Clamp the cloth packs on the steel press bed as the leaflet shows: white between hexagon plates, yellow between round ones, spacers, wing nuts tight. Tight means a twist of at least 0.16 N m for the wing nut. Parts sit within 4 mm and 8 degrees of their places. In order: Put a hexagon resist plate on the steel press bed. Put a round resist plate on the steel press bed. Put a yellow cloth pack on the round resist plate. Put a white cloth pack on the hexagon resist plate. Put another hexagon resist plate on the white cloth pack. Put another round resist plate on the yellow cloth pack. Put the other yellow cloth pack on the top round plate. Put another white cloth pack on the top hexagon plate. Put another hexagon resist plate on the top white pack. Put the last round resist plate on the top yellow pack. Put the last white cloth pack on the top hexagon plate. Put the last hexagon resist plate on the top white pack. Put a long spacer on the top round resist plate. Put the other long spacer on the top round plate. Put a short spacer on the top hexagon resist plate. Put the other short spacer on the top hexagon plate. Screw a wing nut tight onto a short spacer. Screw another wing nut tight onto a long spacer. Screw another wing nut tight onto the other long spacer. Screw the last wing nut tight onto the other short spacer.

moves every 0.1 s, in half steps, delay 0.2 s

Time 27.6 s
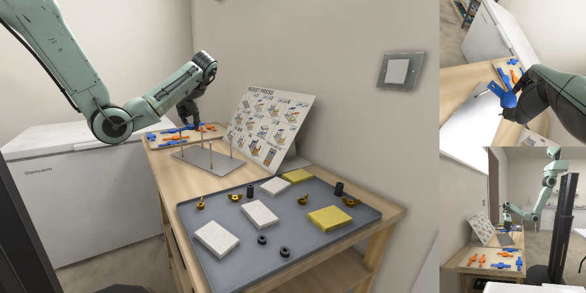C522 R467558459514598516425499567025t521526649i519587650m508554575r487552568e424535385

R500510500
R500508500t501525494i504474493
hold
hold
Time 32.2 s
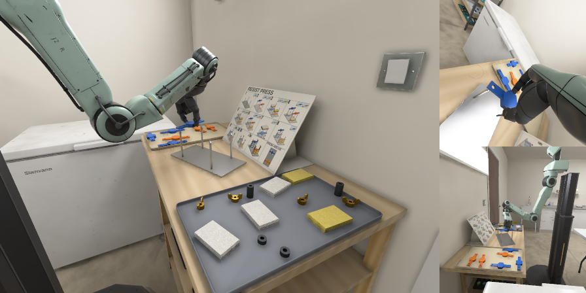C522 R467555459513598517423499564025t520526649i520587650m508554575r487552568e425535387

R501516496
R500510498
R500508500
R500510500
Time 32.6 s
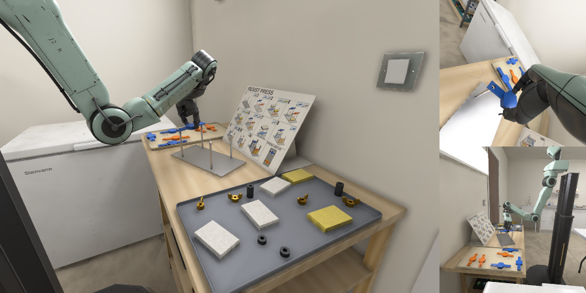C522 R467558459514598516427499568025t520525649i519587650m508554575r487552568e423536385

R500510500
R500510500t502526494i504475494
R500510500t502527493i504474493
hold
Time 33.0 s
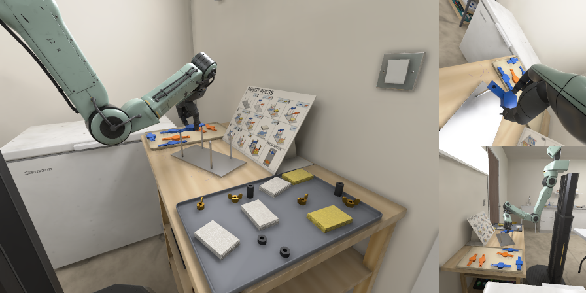C522 R467559459514598516427499568026t520525649i519586650m508554575r487552568e423536385

hold
R500500500
R500488500
R500480500
R500478500
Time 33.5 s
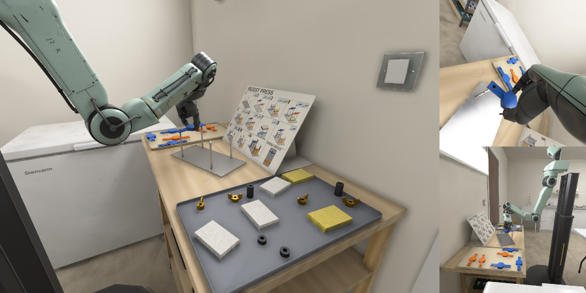C522 R467559459514598516427499568025t519525648i519586650m508554575r487552568e423536385

R500486500
R500494500
R500498500
hold
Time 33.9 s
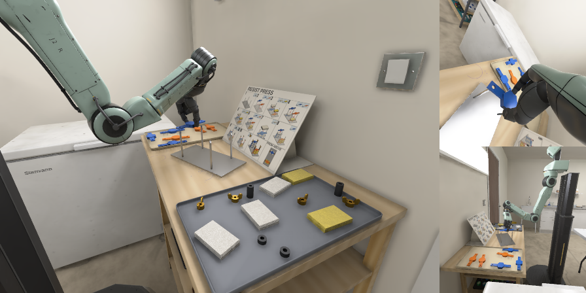C522 R467555459514598516427499568025t519525649i519586650m508554575r487552568e424535386

hold
hold
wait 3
R500510500
R498518500500498500500
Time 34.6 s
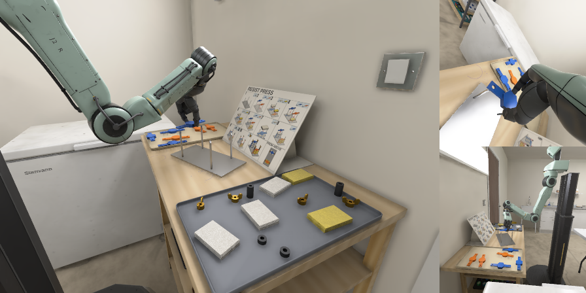C522 R467555459514598516427499568025t519525649i519586650m508554575r487552568e424535386

R498516500
R500510500
R500510500
R500510500
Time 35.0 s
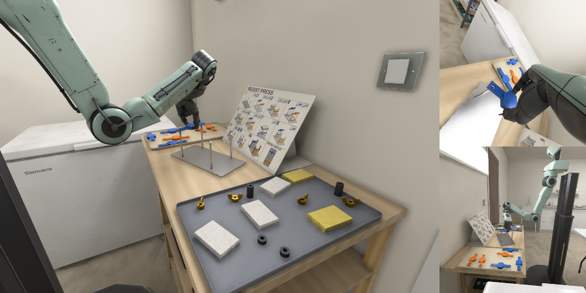C522 R467558459514598516426499567025t519525649i519586650m508554575r487552568e423536385

R500508500
R500510500
R500512500
hold
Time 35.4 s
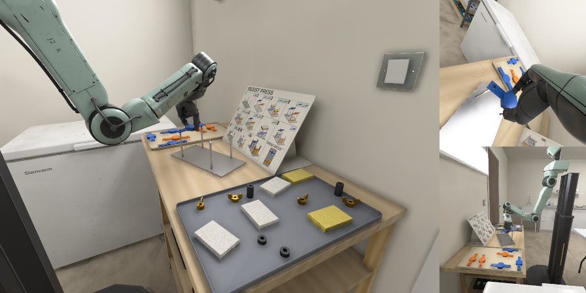C522 R467559459514598516426499567025t519525648i519586650m508554575r487552568e423536385

hold
R500498500
R500488500
R500480502
R500478500
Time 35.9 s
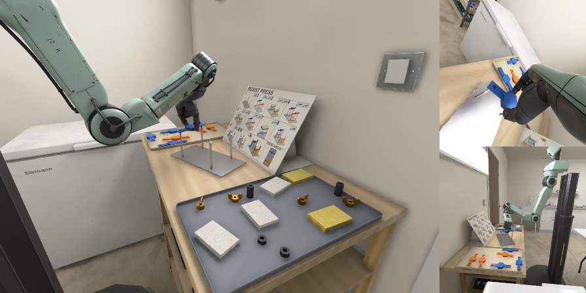C522 R467559459514598516426499567025t519525648i519586650m508554575r487552568e423536385

R500486498
R500494500
hold
hold
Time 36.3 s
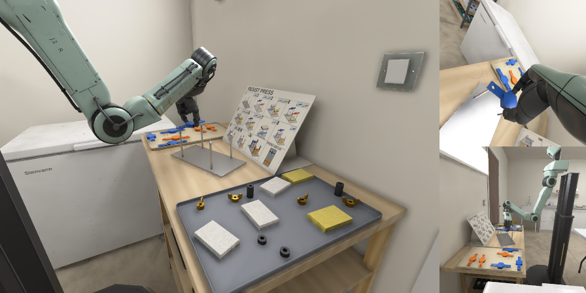C522 R467555459514598516426499567025t519525648i519586650m508554575r487552568e424535386

hold
hold
hold
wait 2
R498510502
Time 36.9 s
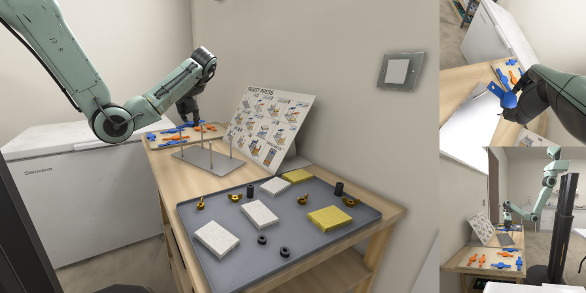C522 R467555459514598516426499567025t519525648i519586650m508554575r487552568e424535386

R496518501
R498516502
R500510500
R500510500
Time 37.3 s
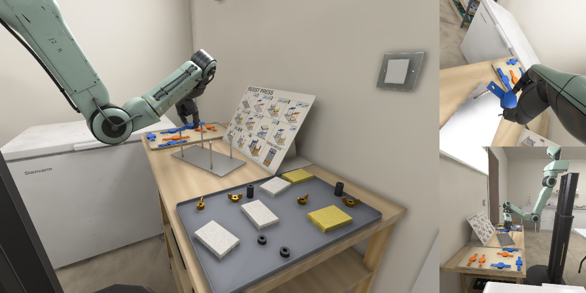C522 R467558459514598516426499567025t519525648i519586650m508554575r487552568e423536385

R500510500
R500508500
R500506500
R498504500
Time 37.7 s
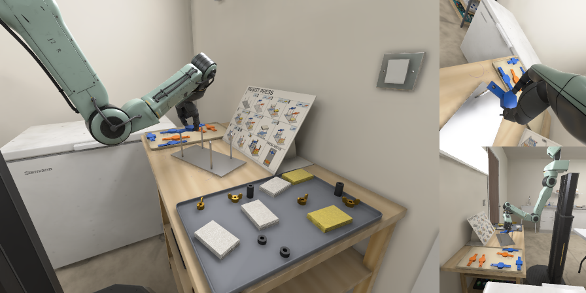C522 R467560459514598516426499567025t519525648i519586650m508554575r487552568e423536385

hold
R500500500
hold
R500504500
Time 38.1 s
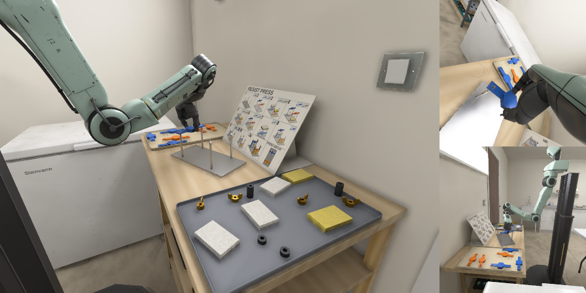C522 R467561459514598516426499567025t519525648i519586650m508554575r487552568e422536385

R500528500
R500558500
R500578498
R500582498
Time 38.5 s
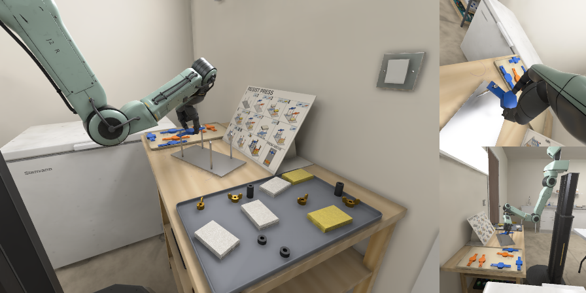C522 R467565459514598516426499567025t519525648i519586650m508554575r487552568e422536384

R498572498
R498556500
R500536500
R500520500
